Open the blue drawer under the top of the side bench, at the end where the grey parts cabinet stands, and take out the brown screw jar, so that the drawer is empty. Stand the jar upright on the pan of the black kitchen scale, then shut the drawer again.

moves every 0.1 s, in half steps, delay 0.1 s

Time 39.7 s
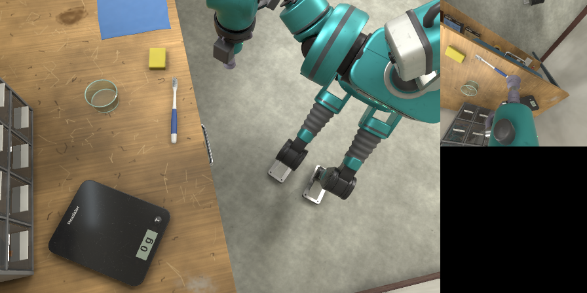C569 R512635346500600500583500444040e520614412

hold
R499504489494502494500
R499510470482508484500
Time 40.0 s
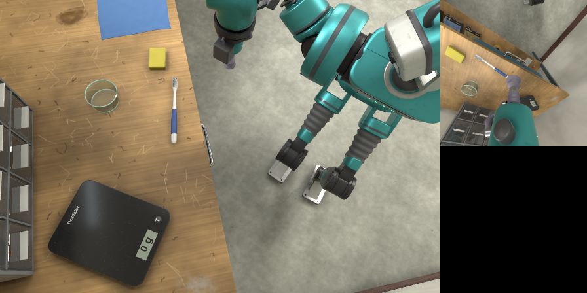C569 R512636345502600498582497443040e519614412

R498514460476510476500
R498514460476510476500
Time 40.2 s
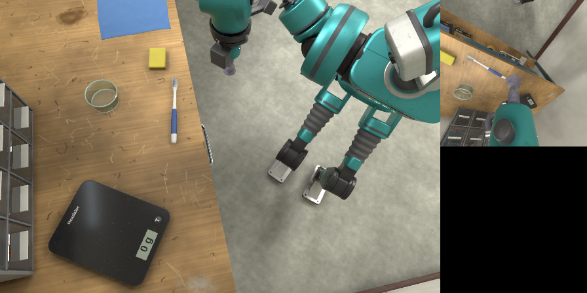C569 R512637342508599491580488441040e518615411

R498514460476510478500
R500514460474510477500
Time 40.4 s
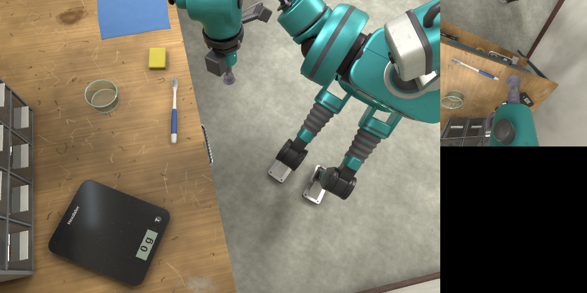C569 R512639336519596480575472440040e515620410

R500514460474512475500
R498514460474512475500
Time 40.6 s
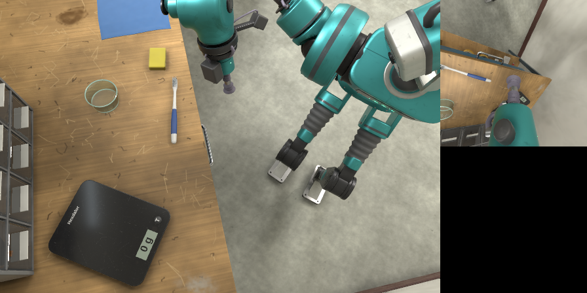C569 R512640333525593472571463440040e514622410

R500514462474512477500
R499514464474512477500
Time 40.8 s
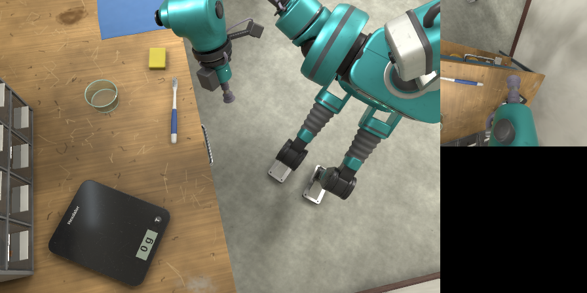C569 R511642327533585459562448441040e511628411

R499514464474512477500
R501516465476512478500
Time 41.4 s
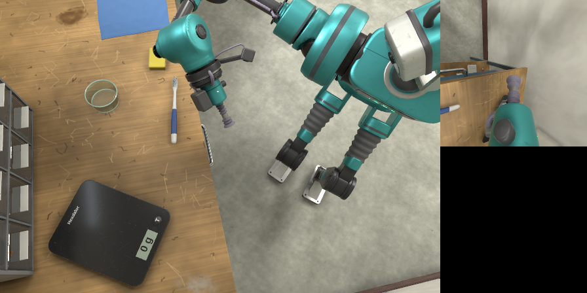C569 R512647316545558432535419453040e507643412

R500516473476516478500
R502516475476516478500
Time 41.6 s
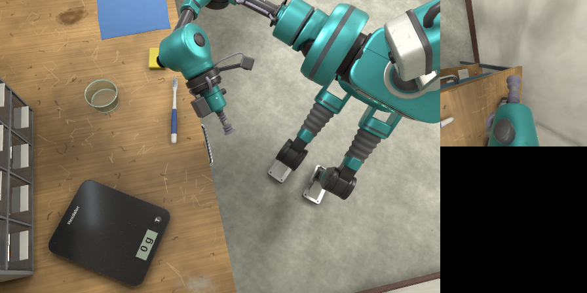C569 R512648314545551426528414458040e507645413

R501518477477518480500
R502518480477520480500
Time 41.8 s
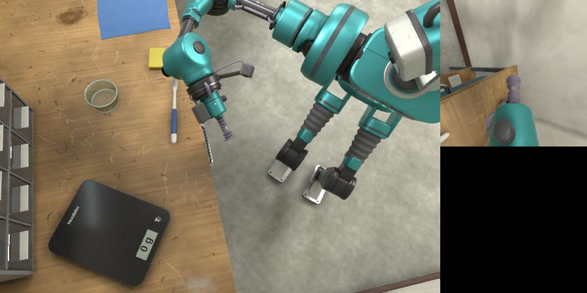C569 R512651310543537418515407466040e507655414

R502518482477520480500
R502520482477520480500
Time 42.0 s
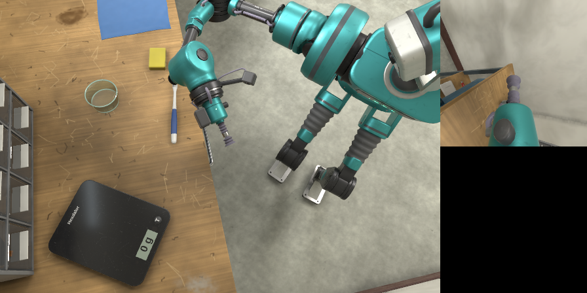C569 R512653308539526412505404473040e507662415

R503522484479522481500
R502522486479522481500
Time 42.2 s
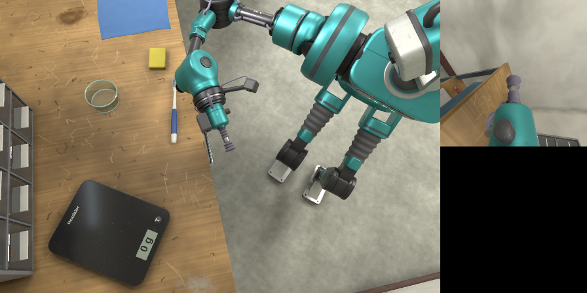C569 R512655306533516407495402481040e509669415

R502522488479524481500
R501522490481524481500
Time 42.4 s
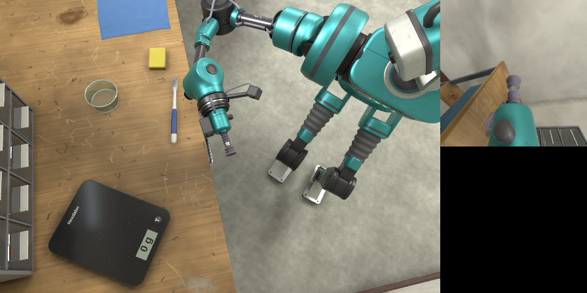C569 R513658305525506403487401490040e511676416

R502526492483526482500
R502526492485526482500
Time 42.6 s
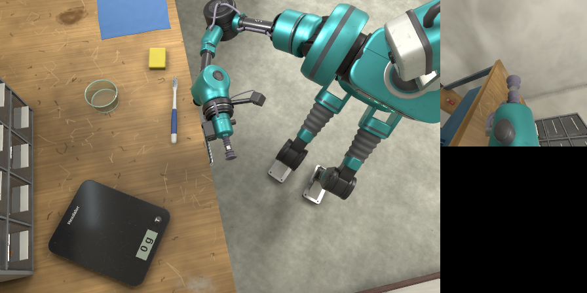C569 R513660304516498401479402499040e514682416

R500526494485528482500
R499528496485528482500
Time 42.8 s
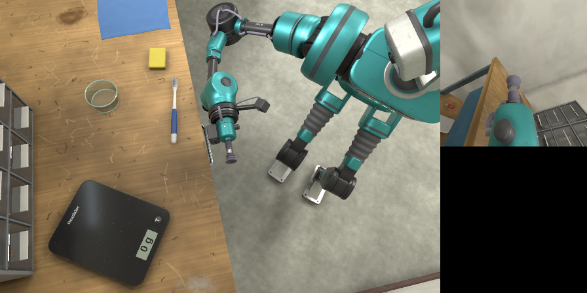C569 R513663303508493401474404505040e515684416

R499530496486528483500
R497532497486530483500
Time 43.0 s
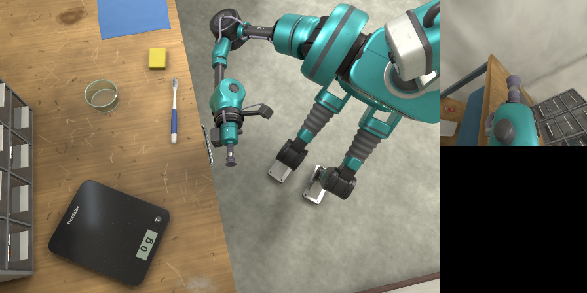C569 R513667303493486401467407515040e519692416

R496532499486530483500
R498532499488530484500
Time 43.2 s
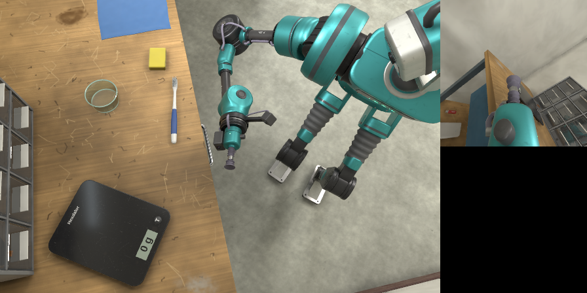C569 R513669303483483403464409522040e520694415

R497534501490530484500e529546482
R495534503492532485500e534550479
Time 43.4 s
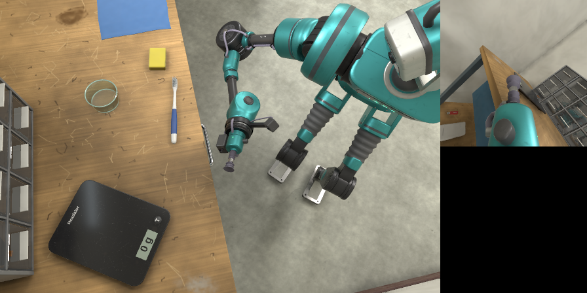C569 R512674303468480407461414532040e525702413

R495534503492532485500
R495534503492532485500
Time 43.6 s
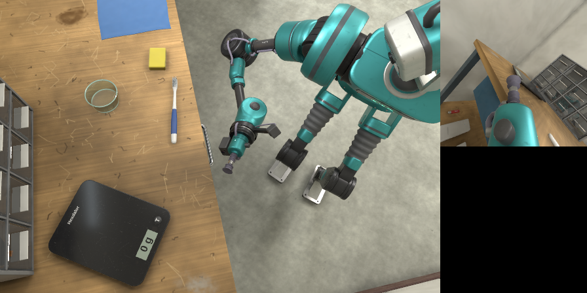C569 R512678303456479413461417539040e529708410

R497536503493532483500
R497536503493532483500
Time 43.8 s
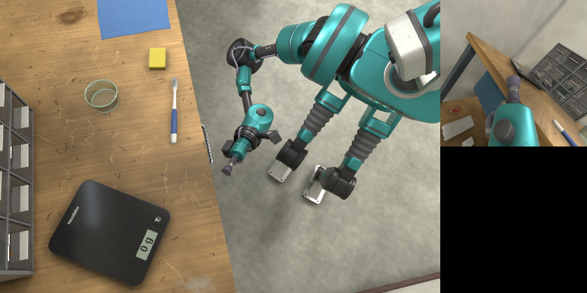C569 R511682303444480420461421547040e534714407

R495536503492532485500
R494536505494532486500
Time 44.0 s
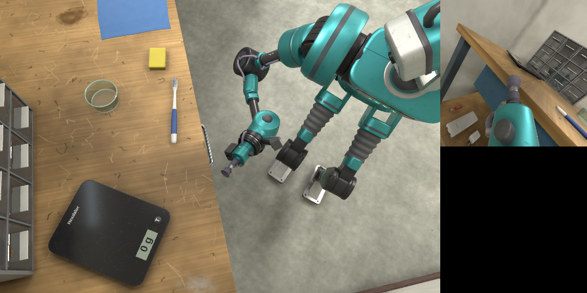C569 R511686304433482428462425554040e540719403

R496536505494532486500
R496536505494532486500
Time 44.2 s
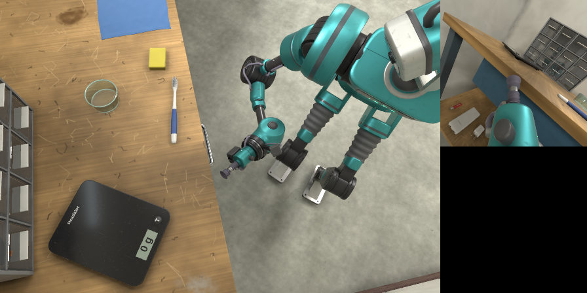C569 R510689304426484435464427558040e543721401

R494538505494532486500
R494538506494532486500
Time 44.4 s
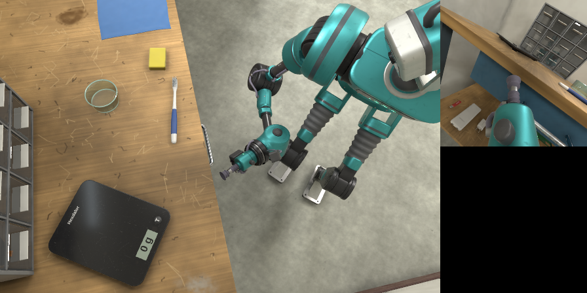C569 R510694305416488447469431566040e552726394

R496538507494532486500
R496538507494534486500
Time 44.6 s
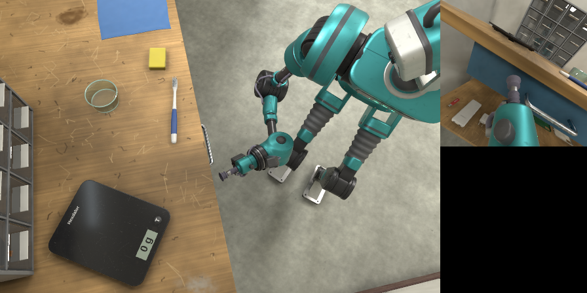C569 R509698306409492458474434571040e557728390

R494538506492534485500
R494538506494532486500
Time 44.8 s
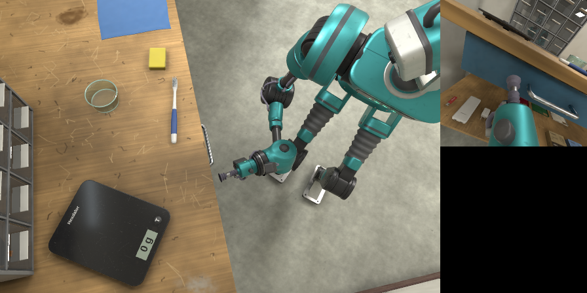C569 R508703306404496471480438576040e562730384

R496528505497524491500
R499512502497510495500
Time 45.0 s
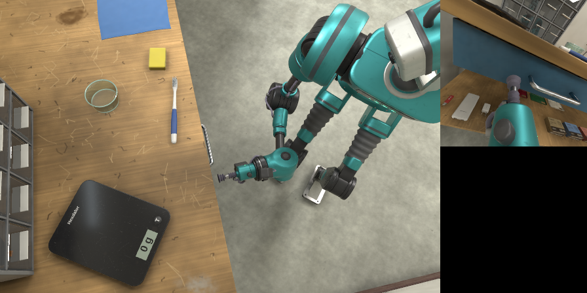C569 R508706307402499479484439578040e564730382

R500502500
R500500500500500500500
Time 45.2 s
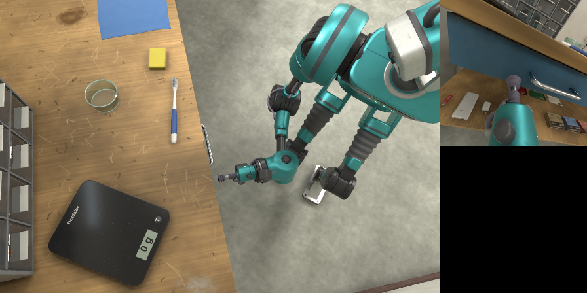C569 R508706307402500481485440579040e565731380

R500500500500500500460
R486500498
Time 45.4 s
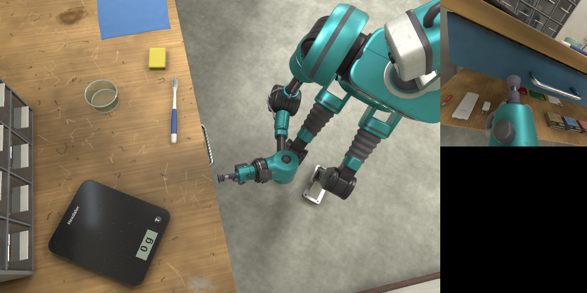C569 R508706307402500481485440579040e565731380

R468500494
R461500492
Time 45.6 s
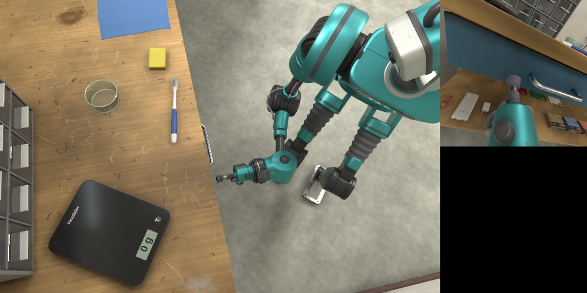C569 R505706306402500481485440579000e563730379

R464500493
R472500495
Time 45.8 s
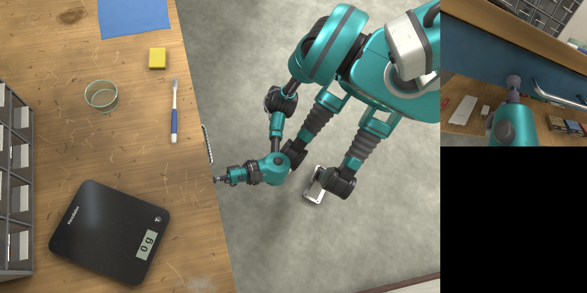C569 R501706306402500481485440579000e561730378

R476500497
R486500498
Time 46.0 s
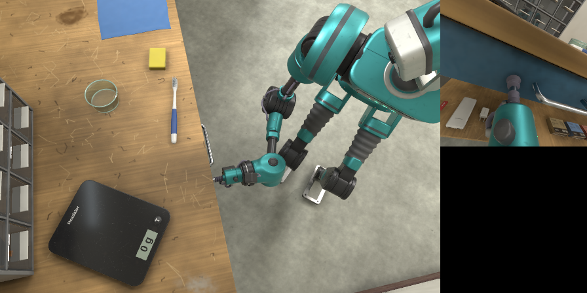C569 R498707305402500481485440579000e560730378

hold
R498500499
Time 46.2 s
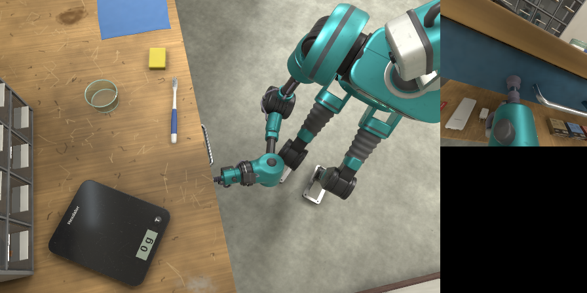C569 R498707305402500481485440579000e559730378

R508500502
R522500505
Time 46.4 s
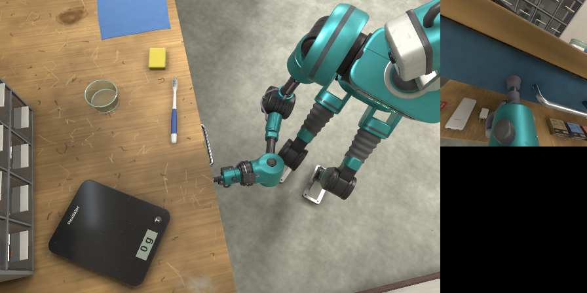C569 R498707305402500481485440579000e560730378

R534500507
R548500509
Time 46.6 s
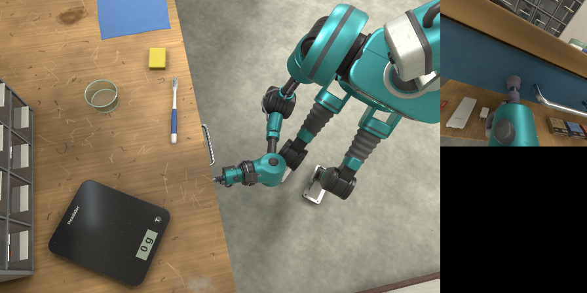C569 R501707306402500481485440579000e561730378

R563500512
R579500515
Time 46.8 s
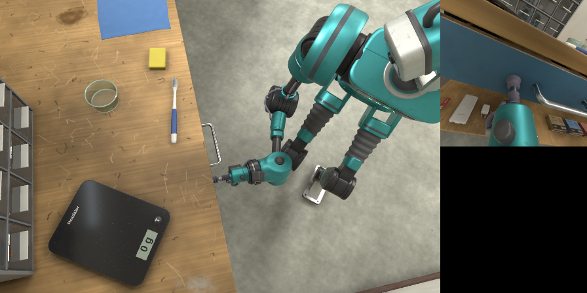C569 R507707307402500481485440579000e565731380

R593500517
R601500518
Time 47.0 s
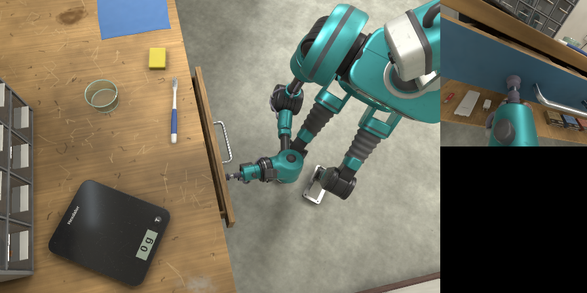C569 R514707308402500481485440579000e567731381

R601500518
R601500518
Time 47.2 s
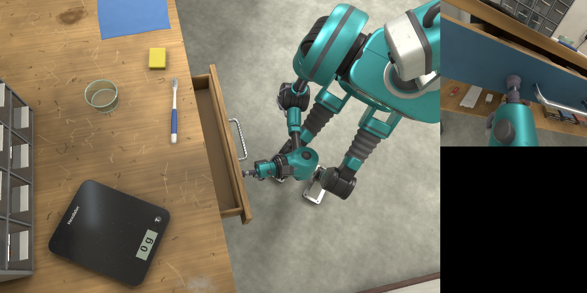C569 R527707311402500481485440579000e576731385

R601500518
R587500515
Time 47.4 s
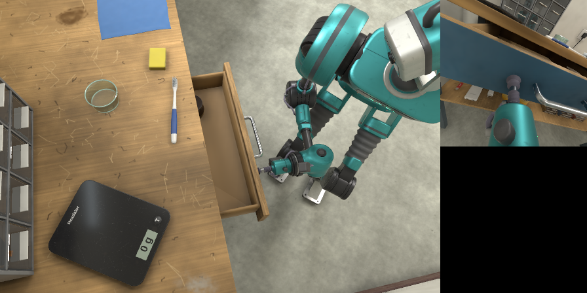C569 R535707312402500481485440579000e579730386

R563500512
R538500506e513496506
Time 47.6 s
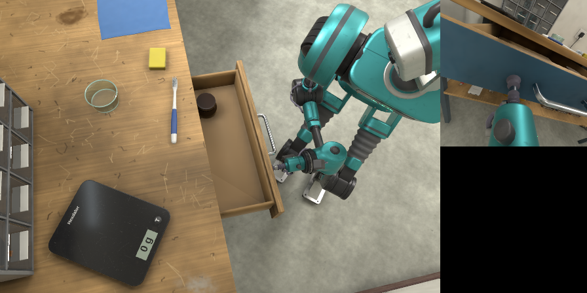C569 R544707314402500481485440579000e586729389

R520500504
hold
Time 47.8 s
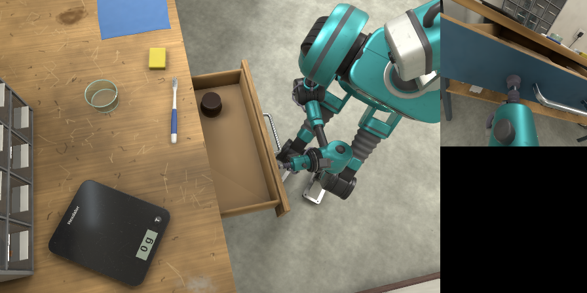C569 R546707314402500481485440579000e586729389

hold
R516500503500500500530
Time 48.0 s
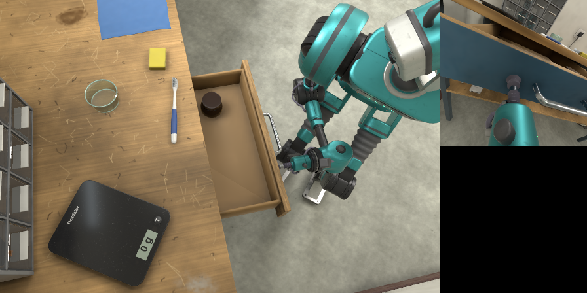C569 R546707314402500481485440579000e586729389

R522500503
R518500504
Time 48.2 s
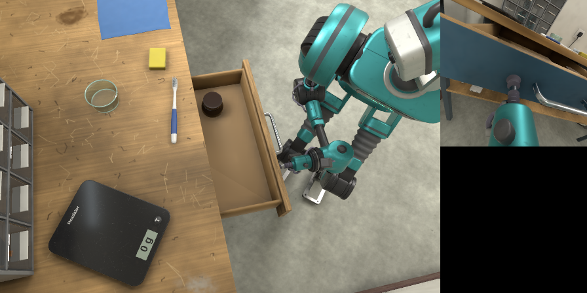C569 R547707314402500482485440579040e587729389

hold
R502500501
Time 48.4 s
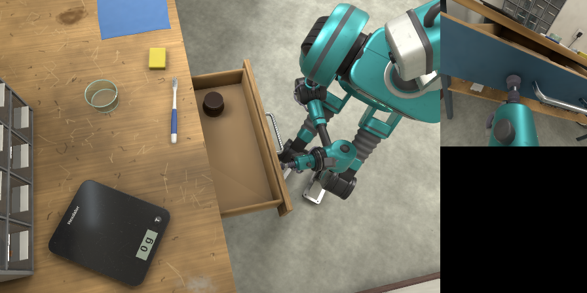C569 R549707315402500481485440579040e587729389

hold
hold
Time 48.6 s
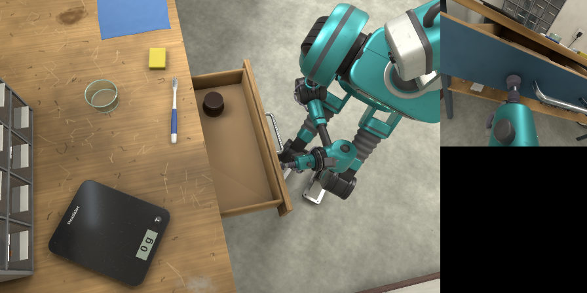C569 R549707315402500481485440579040e587729389

hold
R500496500
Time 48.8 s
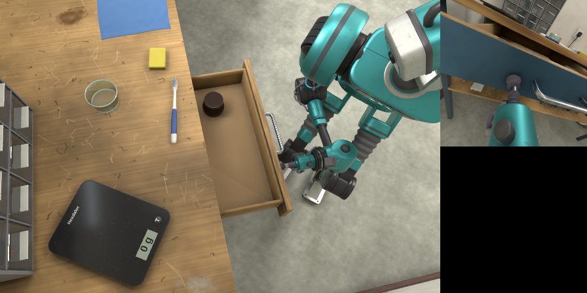C569 R549707315402500481485440579040e587729389

R500486500e498490499
R500474500e498478499
